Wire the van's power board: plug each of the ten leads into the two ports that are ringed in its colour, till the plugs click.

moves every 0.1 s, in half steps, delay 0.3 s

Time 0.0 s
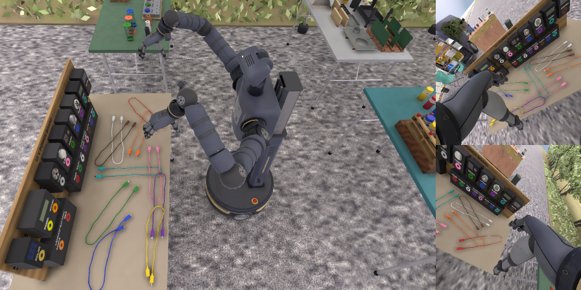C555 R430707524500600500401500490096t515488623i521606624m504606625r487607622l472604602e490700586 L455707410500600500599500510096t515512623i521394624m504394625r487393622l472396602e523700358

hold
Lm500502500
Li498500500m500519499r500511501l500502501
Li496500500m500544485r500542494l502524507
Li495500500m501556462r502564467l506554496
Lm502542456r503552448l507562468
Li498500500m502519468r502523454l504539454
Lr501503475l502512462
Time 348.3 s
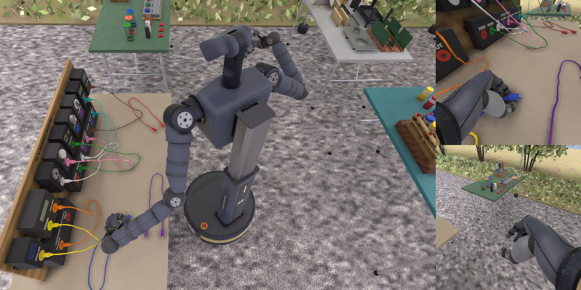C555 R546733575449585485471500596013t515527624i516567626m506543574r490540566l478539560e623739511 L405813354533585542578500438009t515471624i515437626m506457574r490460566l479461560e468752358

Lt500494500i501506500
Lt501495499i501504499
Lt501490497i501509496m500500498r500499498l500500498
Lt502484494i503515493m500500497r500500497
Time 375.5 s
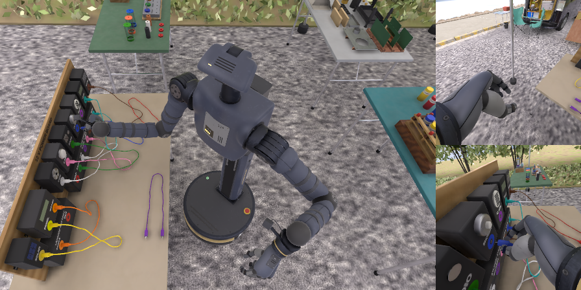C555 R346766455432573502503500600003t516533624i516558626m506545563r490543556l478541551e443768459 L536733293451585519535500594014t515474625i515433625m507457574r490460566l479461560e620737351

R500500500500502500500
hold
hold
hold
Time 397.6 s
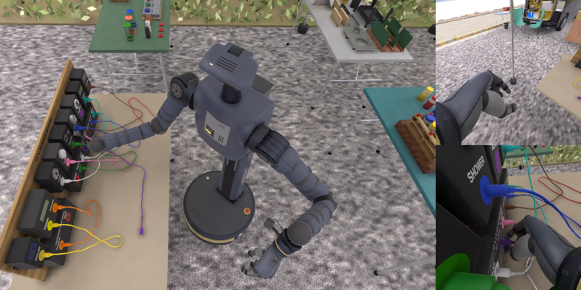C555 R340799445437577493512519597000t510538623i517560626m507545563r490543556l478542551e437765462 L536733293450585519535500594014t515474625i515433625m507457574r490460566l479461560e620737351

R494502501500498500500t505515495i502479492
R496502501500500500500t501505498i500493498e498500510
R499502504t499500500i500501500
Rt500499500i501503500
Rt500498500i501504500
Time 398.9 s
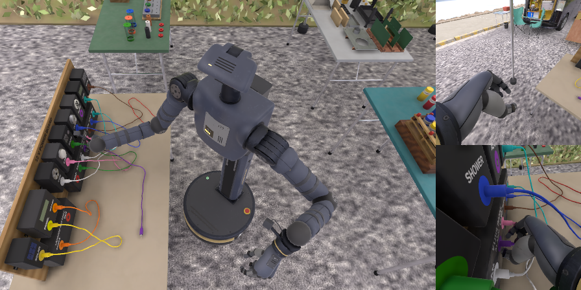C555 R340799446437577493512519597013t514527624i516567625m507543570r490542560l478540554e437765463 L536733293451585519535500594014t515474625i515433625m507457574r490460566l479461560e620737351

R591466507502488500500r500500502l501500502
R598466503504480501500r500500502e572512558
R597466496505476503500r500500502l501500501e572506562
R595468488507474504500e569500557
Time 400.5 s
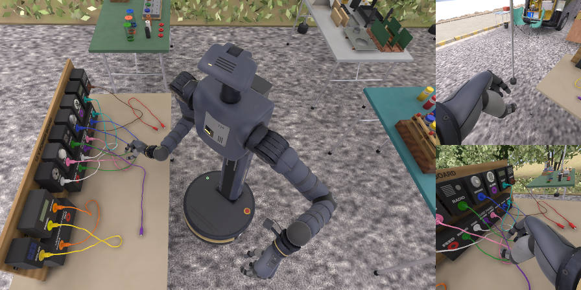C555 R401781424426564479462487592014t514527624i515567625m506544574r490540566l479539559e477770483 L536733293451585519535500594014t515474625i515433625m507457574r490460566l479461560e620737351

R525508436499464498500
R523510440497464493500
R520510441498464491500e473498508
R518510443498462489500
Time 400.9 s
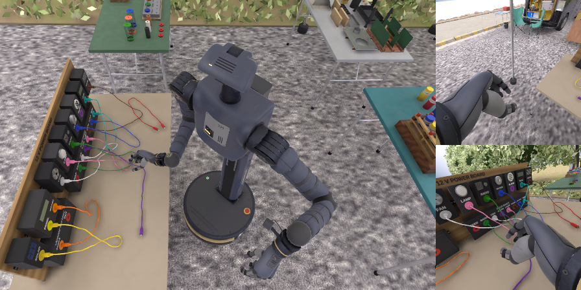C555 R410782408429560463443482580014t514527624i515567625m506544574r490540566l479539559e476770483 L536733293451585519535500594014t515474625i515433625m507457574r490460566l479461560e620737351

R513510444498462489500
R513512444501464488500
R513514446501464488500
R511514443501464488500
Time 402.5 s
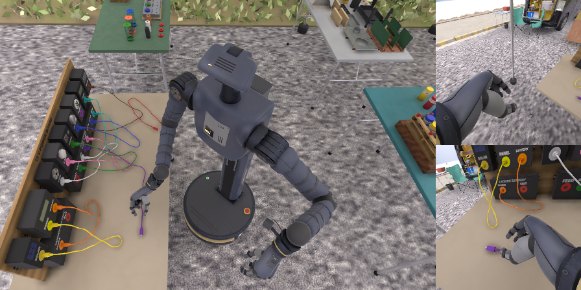C555 R424801355505571430400501493014t514527624i515567625m506544574r490540566l479539559e449769472 L536733293451585519535500594014t515474625i515433625m507457574r490460566l479461560e620737351

hold
hold
R500500500
hold
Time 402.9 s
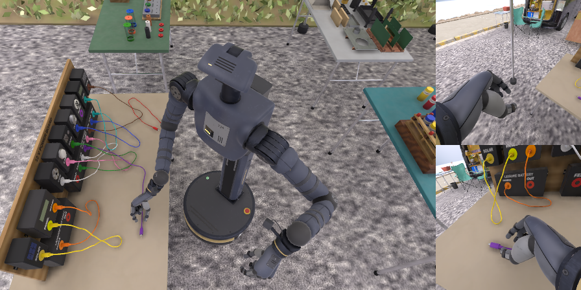C555 R425805351506571430400500491014t514527624i515567625m506544574r490540566l479539559e449770468 L536733293451585519535500594014t515474625i515433625m507457574r490460566l479461560e620737351

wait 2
R501504488
R502508474
R502516464
R502526464
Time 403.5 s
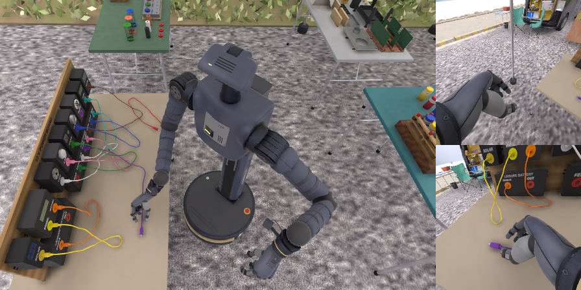C555 R425806351506571430400500491014t514527624i515567625m506544574r490540566l479539559e449770468 L536733293451585519535500594014t515474625i515433625m507457574r490460566l479461560e620737351

R503530472
R502530484
R499522494
R499514498
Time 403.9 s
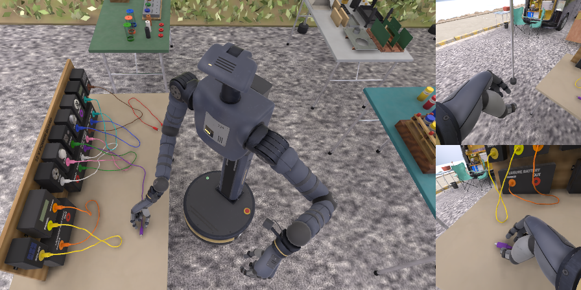C555 R426810344506571430400500491014t514527624i515567625m506544574r490540566l479539559e451771461 L536733293451585519535500594014t515474625i515433625m507457574r490460566l479461560e620737351

hold
R500504502
Rt500503500i500496500
hold
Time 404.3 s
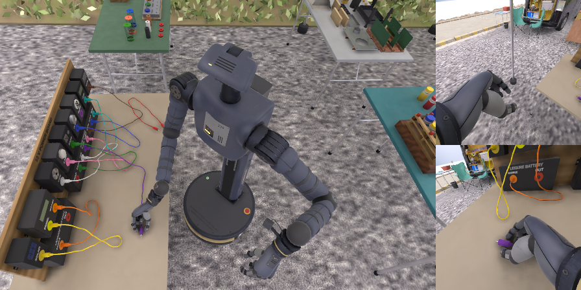C555 R426814342506571429400500491014t515527624i515567625m506544574r490540566l479539559e453771458 L536733293451585519535500594014t515474625i515433625m507457574r490460566l479461560e620737351

Ri500495500
Rt499503500i500495500
Rt499503500i500495500
Ri500494500
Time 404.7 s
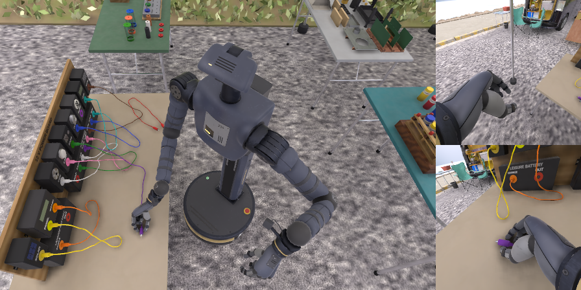C555 R426814342506571429400500491010t516529624i516564626m506544574r490540566l479539559e453771459 L536733293451585519535500594014t515474625i515433625m507457574r490460566l479461560e620737351

Rt499503500i500494500
Rt499504500i501494499
Rt500504499i501494498
Rt500511497i502487496m500500497r500501498l500500498
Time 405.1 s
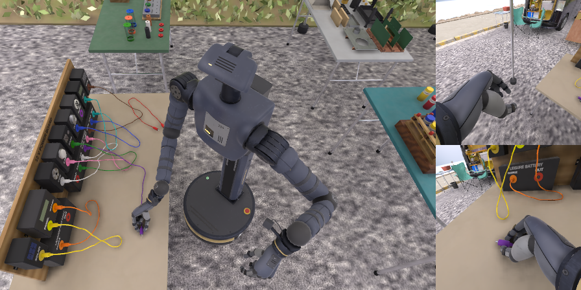C555 R426814342506571429400500491006t516531624i516560626m506544574r490540566l479539559e453771459 L536733293450585519535500594014t515474625i515433625m507457574r490460566l479461560e620737351

Rt501517495i503482494r500500497
Ri503482494m500500497l500500497
R500502500i503483493m500500497r500500497
Rt501518495i503482493m500500497r500500497l501501498
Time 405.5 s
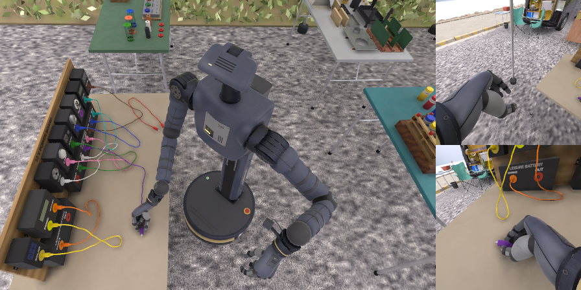C555 R426814342506571429400500491004t516532624i516557626m506544573r490540565l479539558e453771459 L536733293450585519535500594014t515474625i515433625m507457574r490460566l479461560e620737351

Rm500500497r500500497l501501498
hold
Rt500518494m500500497r500500497l500500498
R500500500
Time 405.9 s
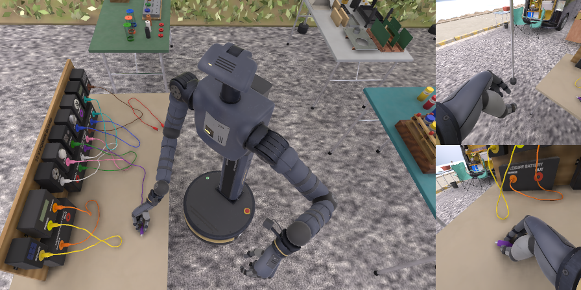C555 R426814342506571429400500491003t516532625i517556626m506544569r490540561l479540556e453771459 L536733293450585519535500594014t515474625i515433625m507457574r490460566l479461560e620737351

R500492502i501481493m500500497r500501497l500500498
R497476505t501516495i501483494m500500497l500501498e486496509
R491450519t501511497i500488496e474492523
R484430533t501510498i501489497m500501498r499501499
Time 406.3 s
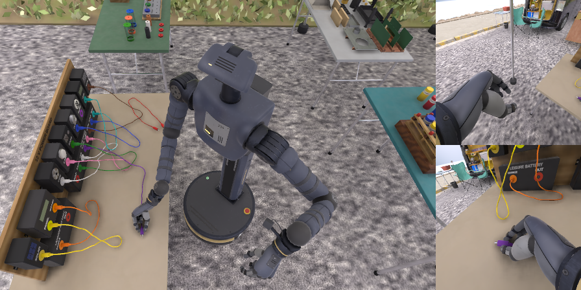C555 R426814342506571430400500491003t515532625i518556626m506544566r491540558l479540553e453771459 L536733293450585519535500594014t515474625i515433625m507457574r490460566l479461560e620737351

R478428548500512500500m500501500r499502500
R478432558500524502500t502512497i502487496
R478442565501530502500t502514496i502486495r500501500
R478448565501534504500t502516495i503484494m500500499r500501499e521502525
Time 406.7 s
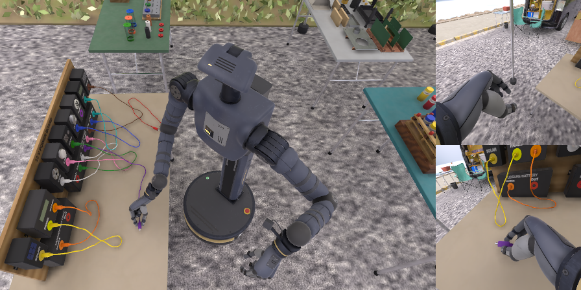C555 R424805346506571430400500491004t514532625i516557627m506544563r490541557l479541552e449770463 L536733293451585519535500594014t515474625i515433625m507457574r490460566l479461560e620737351

R477454564501534506500t502517495i503483494
R476458566502534509500t502519494i503482493
R478462567502536509500t503520493i503481492
R478464567504536509500l500501499
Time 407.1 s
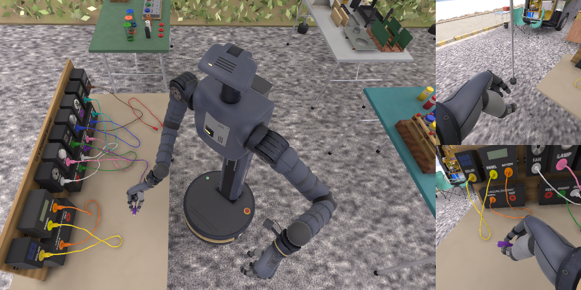C555 R418790361488571431401497514004t514531625i516556626m506545563r490543557l479541552e452770470 L536733293450585519535500594014t515474625i515433625m507457574r490460566l479461560e620737351

R478466567506534510500e519504509
R478470567505534512500e515502508
R478472567505534512500e515502506
R478474567507534512500e516502504
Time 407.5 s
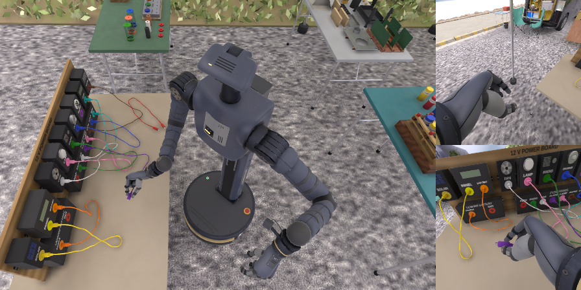C555 R413783374470571436407492535003t514532625i516556626m506545563r490543556l478542551e458771474 L536733293451585519535500594014t515474625i515433625m507457574r490460566l479461560e620737351

R478476569508534510500e514502501
R478476569508534510500e510500500
R478478569510534511500e517502498
R476480568510534509500e535506492
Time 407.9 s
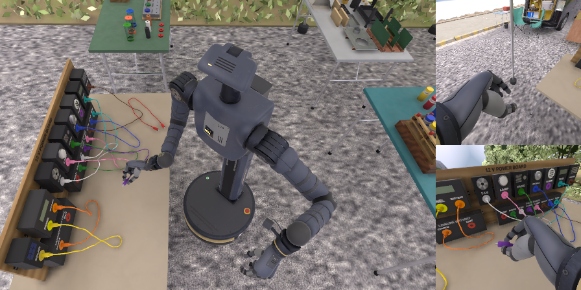C555 R407776390448570451421482558003t514532625i516556626m506545563r490543556l478542551e461771475 L536733293451585519535500594014t515474625i515433625m507457574r490460566l479461560e620737351

R475480570511534507500e531506491
R475480570509534506500e511502496
R473482572507534506500t503517495i502484494
R470484573507534504500t503515496i502486495e514502495
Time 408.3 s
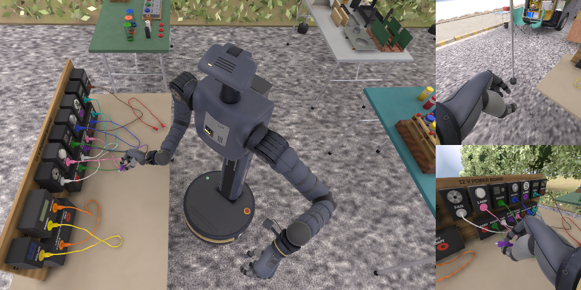C555 R401771406434569470438473574003t514532625i516556626m506545563r490543556l478542551e465772476 L536733293451585519535500594014t515474625i515433625m507457574r490460566l479461560e620737351

R469486577506534501500t503510497i502491497e523504489
R471486577504534501500t503512497i502489496
R469486579500534500500t502511497i502490497
R467488580496532499500t502513497i502488496
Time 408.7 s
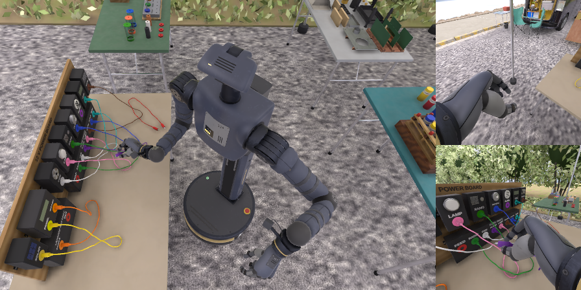C555 R395768422427568491459467585004t514531625i516556626m506545563r490543556l478542551e467772475 L535733293451585519535500594014t515474625i515433625m507457574r490460566l479461560e620737351

R464490582494532499500t501511497i501490497m500500501l500499501
R462492581492532498500r500500501e481498504
R460492581488530499500t501512497i501488496e479498503
R460494581484526500500t502514496i503486495e480498506
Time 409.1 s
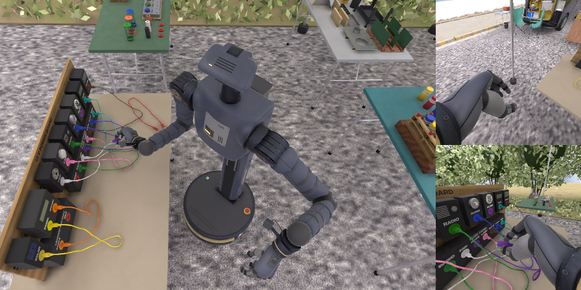C555 R388765440428569508480468593004t515531625i517556627m506545563r490543556l478542551e468772474 L536733293450585519535500594014t515474625i515433625m507457574r490460566l479461560e620737351

R455496584480520499500t502515495i503484494m500500499r500500499e485496513
R451496587478514499500t502517495i503483494l501500499e489494514
R442500587477506501500t502519494i502482493e495498503
R435504583477502501500e491500496
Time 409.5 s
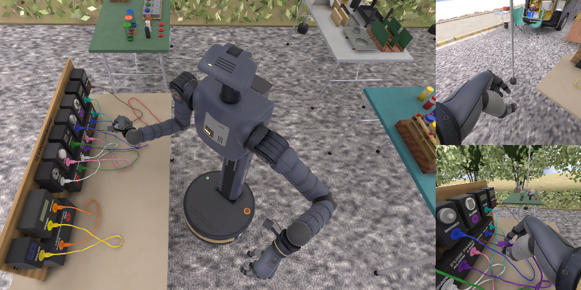C555 R379764457431570515499478598004t515532625i517556626m506545564r490543557l478541552e465772475 L536733293450585519535500594014t515474625i515433625m507457574r490460566l479461560e620737351

R424506570481500502500t503520494e469496499
R413508553487498503500e450490504
R412508533494498501500e440488502
R418506516496500499500e437484495
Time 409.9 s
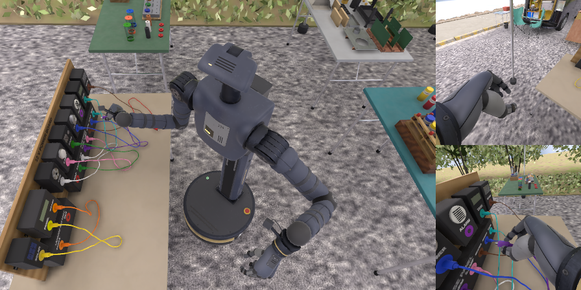C555 R366764475432573506504495600004t514532625i516556626m506545563r490543556l478541551e462771476 L536733293450585519535500594014t515474625i515433625m507457574r490460566l479461560e620737351

R436504503
R455502498
R476500496
R488498497t502514496i502486495
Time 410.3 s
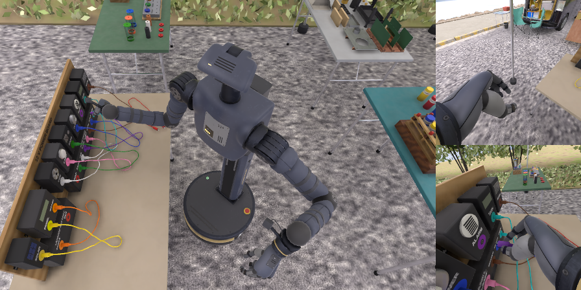C555 R348766481431573502504500600003t514532625i516556626m506545563r490543556l478541551e451769476 L535733293451585518535500594014t515474625i515433625m507457574r490460566l479461560e620737351

R496498499t502510497i502490497
Rm500500501l500500501
Rr500500501
hold
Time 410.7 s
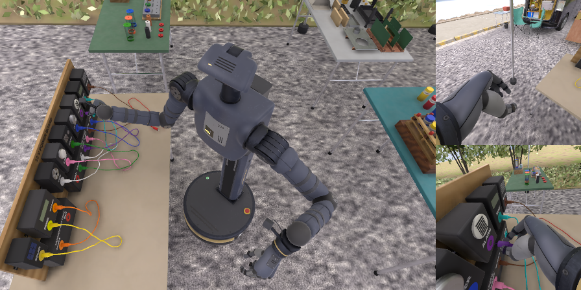C555 R344766481431573502504500600004t514532625i516556626m506545563r490543556l478541551e445767475 L536733293451585519535500594014t515474625i515433625m507457574r490460566l479461560e620737351

hold
R496500501500498500500t501511497i501489496
R489500502500496498500
R485500501t501512497
R486500499
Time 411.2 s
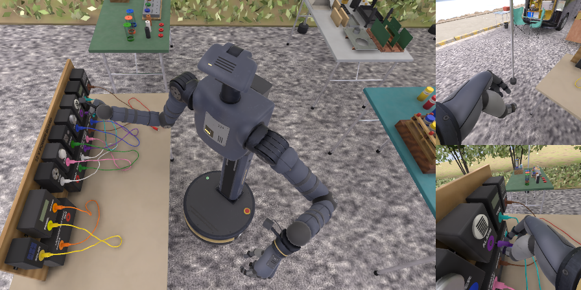C555 R344766481431573502504500600004t515531625i516556627m506545564r490543557l478541552e445767475 L536733293451585519535500594014t515474625i515433625m507457574r490460566l479461560e620737351

R486500497500502500500
R488498497500504500500
hold
Rt503513496i502487495m500500499r500500499
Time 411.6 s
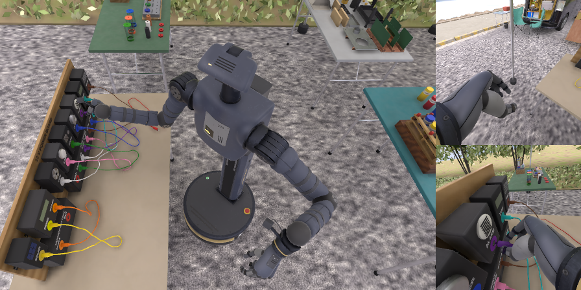C555 R341766481432573501502500600004t514531625i516556626m506545564r490543557l478541552e443766475 L536733293451585519535500594014t515474625i515433625m507457574r490460566l479461560e620737351

R496500499t504515496i503485495l500500499
Rt504517495i503483494
R496500499t505521493i504479491
R495502497t505526490i504473487
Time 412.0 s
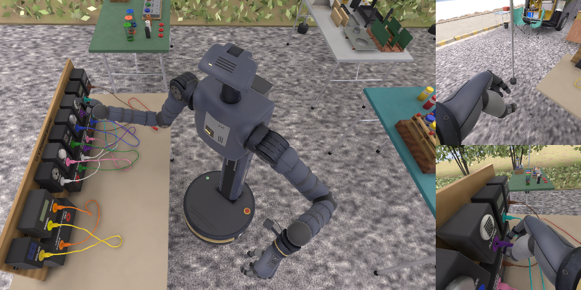C555 R340766480432573503504500600004t513532625i516556626m506545564r490543557l478541552e442766473 L536733293450585519535500594014t515474625i515433625m507457574r490460566l479461560e620737351

R493502496
R491502496t505527490
R487500493
R483502492 L498500500
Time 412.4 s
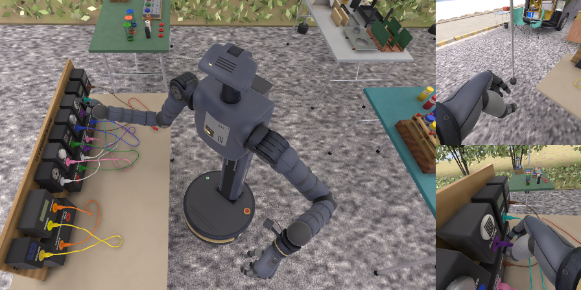C555 R340766480432573503504500600003t513532625i516556626m506545563r490543556l478541551e441766473 L536733293450585519535500594014t515474625i515433625m507457574r490460566l479461560e620737351

R480504489
R480504489t508525490
R477504486
R475506486
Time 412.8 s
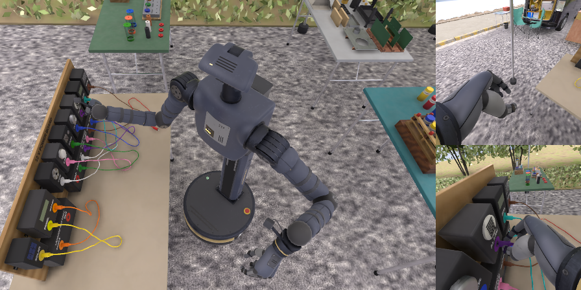C555 R339765480432573503504500600002t512534624i517557626m506545563r490543556l478541551e440766473 L536733293450585518535500594014t515474625i515433625m507457574r490460566l479461560e620737351

R473506485t506523491i504471487
R473508485
hold
hold
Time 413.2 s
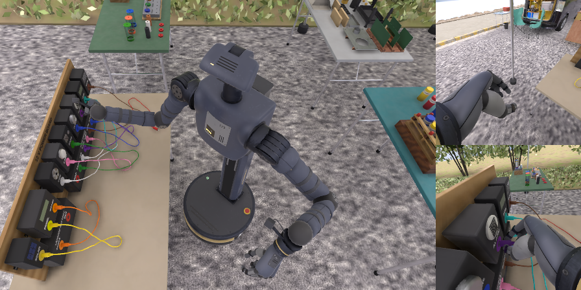C555 R338765480432573504505499600001t511537623i517559627m506545563r490543556l478541551e439765472 L537733293450585519535500594014t515474625i515433625m507457574r490460566l479461560e620737351

R484508490t506516494i504476491
R491504494500498500500t502505499i501491498e500500508
R495502497t499499500i499501500
R498500500500500500500t499497500i496502499
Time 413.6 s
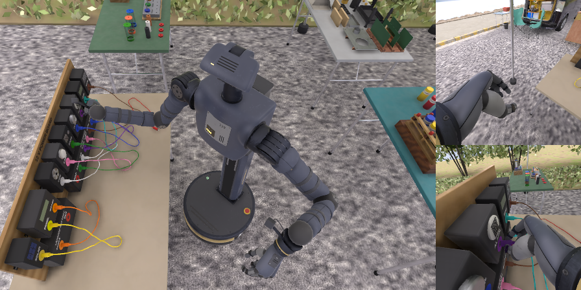C555 R338765479432574504505499600000t509538623i515560627m506545563r490543556l478541551e438765471 L537733294450585518535500594014t515474625i515433625m507457574r490460566l479461560e620737351

R503500503t500496500i499502499 L496500499
R505502503500498502500t501495500i499503499 L498500500
R514504503498492508500t503492501i498507499m500498503r500500503l501499504
R523506506499486512500t505495501i499504499m500499503r500499504l500499503 L500500500
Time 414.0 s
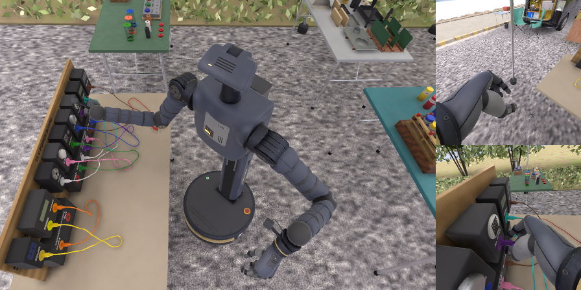C555 R338765479433574505505499600002t508536623i516563628m506545563r490543556l478541551e438765472 L536733293450585518535500594014t515474625i515433625m507457574r490460566l479461560e620737351

R531506507499484514500i500501499m500499507r500498507l501498506
R530506505499484514500t503499501m500500504r500499504l500499503
R520506501500488510500i500498500r499501503
R510504500501492506500m500499504r500500502l500500502 L500500500
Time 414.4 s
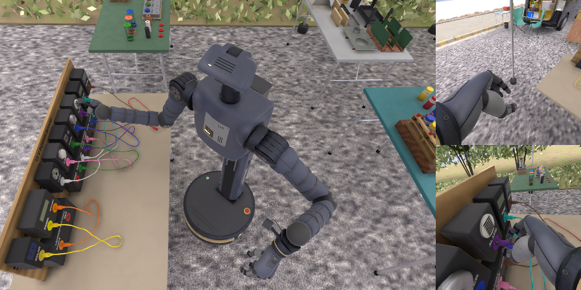C555 R341765480428569499499500600012t512529624i515568626m506544565r490542559l478540554e444767475 L536733293451585519535500594014t515474625i515433625m507457574r490460566l479461560e620737351

R504500501t501500500r500500502
hold
R500500500m500500502r500499501l501500502
Rm500501502r500499501
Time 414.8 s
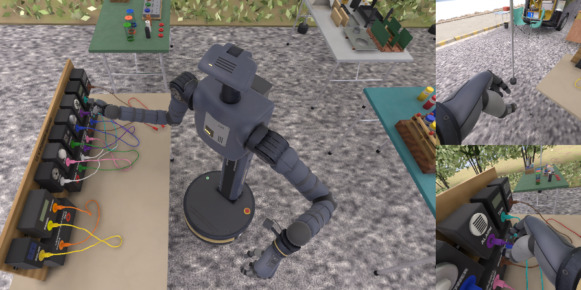C555 R345766480424565494491500600012t514528625i515566626m506543569r490542563l478539557e454769479 L536733293450585519535500594014t515474625i515433625m507457574r490460566l479461560e620737351

Rr500499501
hold
Rr500500501
R499500498 L502500500
hold
L500500500
L498500500
hold
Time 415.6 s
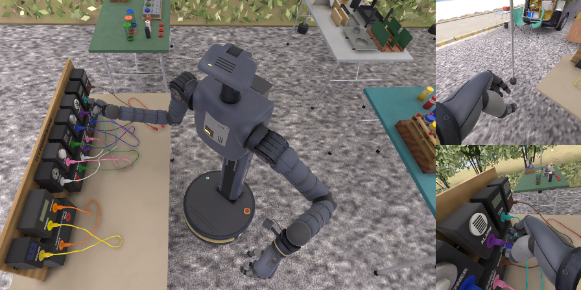C555 R345766480424565493491500600011t515528625i515566626m507543574r490540566l479539560e454769479 L536733293451585519535500594014t515474625i515433625m507457574r490460566l479461560e620737351

R500502502t500503499i500496499
R495508505t501509498i501491498m500500499r500500498l500500499
R493510504t500505500i500494500m499500500r499500500l500499500
R493506503r500500501l500499500
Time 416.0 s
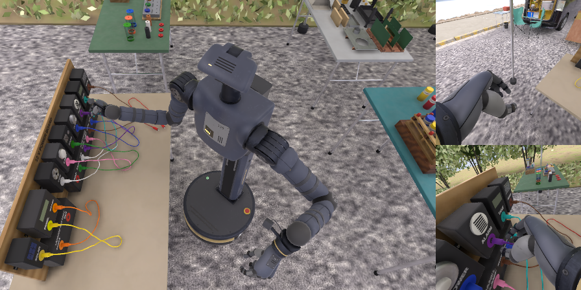C555 R345766480424565493491500600011t515528625i515566626m507543574r490540566l479539560e454769479 L536733293451585519535500594014t515474625i515433625m507457574r490460566l479461560e620737351

Rt500501501i500498501m500500501r500500501l500500501
Rt500503500l500501500
R498498500t501507498i502491497m500500499r500500499l500501499
R496498499t500502500i500499500m500501500r500500499l501500500
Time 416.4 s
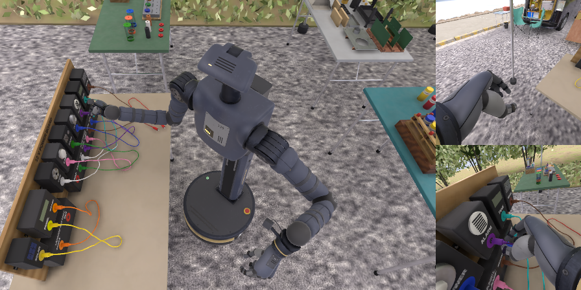C555 R344768481424565493491500600002t515534624i516559625m506543574r490540566l479538560e454769479 L536733293451585519535500594014t515474625i515433625m507457574r490460566l479461560e620737351

R493496496t501504499i501495499m500500499l501500499
R489494495t501508497i501491497m500500497r500500497l501500497
R487494495t502516494i503482493e487494501
R483498492t504525489i505474487m500500497r500500497e485494501
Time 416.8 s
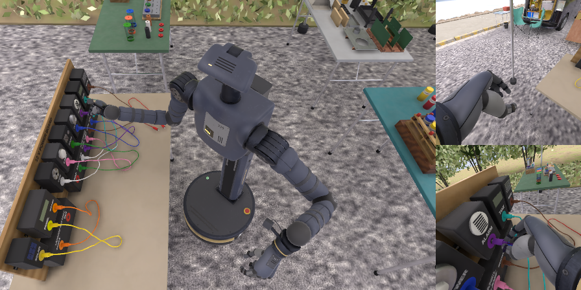C555 R343767481424565493491500600000t515537624i516556625m506543574r490540566l479539559e453769479 L536733293450585519535500594014t515474625i515433625m507457574r490460566l479461560e620737351

R478500491t505527488i506471485m500500497r500500497l500500498 L498500500
R472502487t505527488m500500497l500500498
R466502486m500500497r500500497l500501498
R463502483t506526488m500500497r500500497l501501498
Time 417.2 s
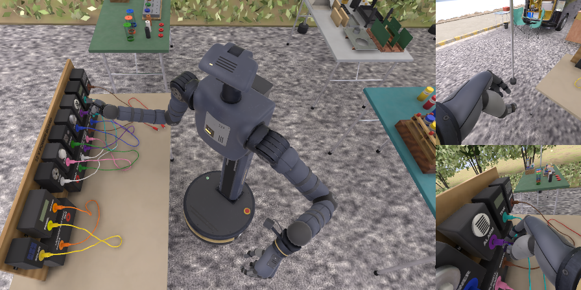C555 R343766481424565494492499600000t514539623i516556625m506544571r490540563l479539557e452768479 L536733293450585519535500594014t515474625i515433625m507457574r490460566l479461560e620737351

R461504483i506470484m500500497l500501498 L490502498
R461504483
Rt507523489i506472486m500500497r500501498l500501498
Rt506518493i504477490m500501498
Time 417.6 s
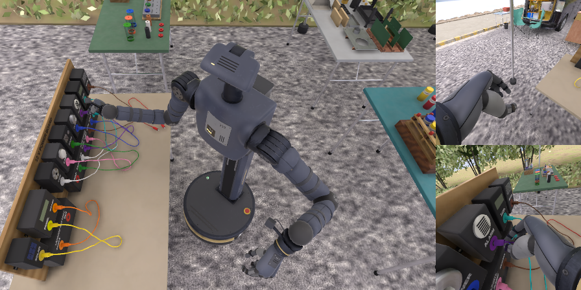C555 R342766481424565495493499600000t512540623i516556625m506544567r490540559l479540554e450768478 L537733294450585519535500594014t515474625i515433625m507457574r490460566l479461560e620737351

Rt505513495i503482493m500501499r499502500l500501500
R461506483t505507498i502487496m500500502l500500501
R457506482t505503500i502491498m500499503r500500503l500499503
R457506482i502490497m500499504r500499503
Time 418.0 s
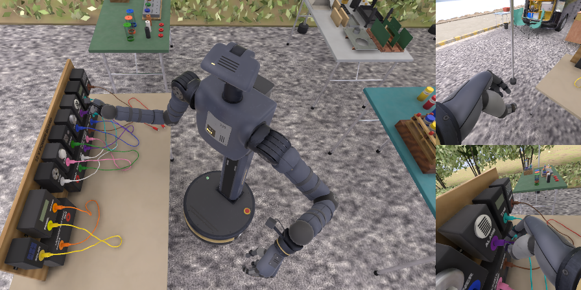C555 R342766481425565496494499600000t511541623i516557625m506544564r490541557l479541552e449768478 L537733294450585518535500594014t515474625i515433625m507457574r490460566l479461560e620737352

Rm500500503r500499503l501499503
R457508484m500500503r500500502 L482500496
hold
Rr500500501
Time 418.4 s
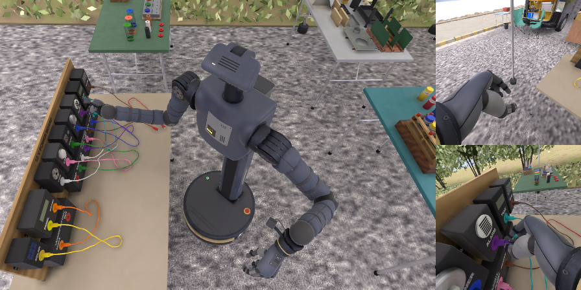C555 R341765480425566496494499600000t511541623i515560626m506544567r490541560l478540554e448768477 L538733294450585518535501594014t515474625i515433625m507457574r490460566l479461560e620737352

R457508484
R455508483
R461504491t508506499i502486496 L484502496
Rt511503500i502486496
